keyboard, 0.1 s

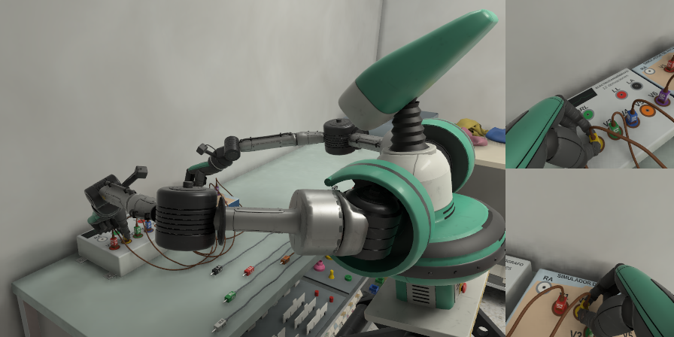R -197 549 1249, -30 93 -24, -70 -4 72, 0, tips 18 37 124, 16 58 125, 6 45 63, -10 43 57, -22 41 51. L -326 533 964, 27 93 26, 71 -1 -71, 0, tips 15 -37 124, 16 -58 125, 7 -45 63, -10 -43 56, -22 -42 51. Base. Camera 1419, 1 34 94, 100 -2 0

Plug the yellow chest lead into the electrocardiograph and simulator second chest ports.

R> z3 thumb -1 -11 3 index -2 11 3 middle 0 0 3 ring 0 -1 2 little 0 -1 2 L> z2 thumb -1 11 3 index -2 -11 3 middle 0 0 4 ring 0 1 2 little 0 1 2
